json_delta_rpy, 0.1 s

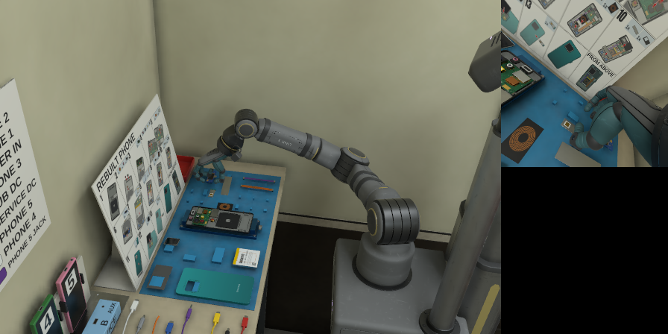R 548 -191 37, -5 13 -99, 100 -5 -6, 15, tips 14 20 91, 14 59 92, 5 36 62. Base. Camera 265 979 928, 12 -81 -57, -99 -16 3

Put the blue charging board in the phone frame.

{"arm": {"position": {"x": 1.9, "y": -11.6, "z": -3.2}, "rotation": {"roll": 0.3, "pitch": -0.3, "yaw": -0.1}}}
